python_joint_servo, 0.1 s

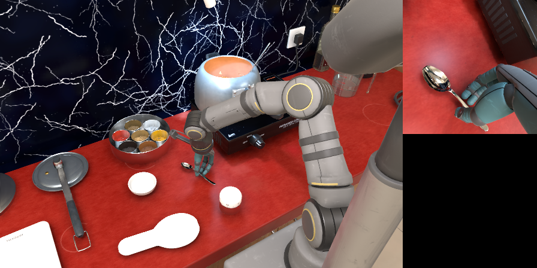R joints 24 40 46 103 -53 58 117, 482 72 16, -13 35 -93, 33 -86 -38, 14, tips 13 26 105, 18 52 105, 3 53 105. Torso joints 492. Camera -167 443 810, 66 -38 -65, -50 -86 0
arm.servo_j([0.418, 0.700, 0.797, 1.801, -0.920, 1.006, 2.036])
arm.gripper.move(0.014)
arm.move_thumb(0.013, 0.026, 0.105)
arm.move_index(0.018, 0.052, 0.105)
arm.move_middle(0.003, 0.053, 0.105)
torso.move(0.492)

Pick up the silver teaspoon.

arm.servo_j([0.403, 0.707, 0.791, 1.804, -0.926, 1.000, 2.052])
arm.move_index(0.017, 0.053, 0.106)
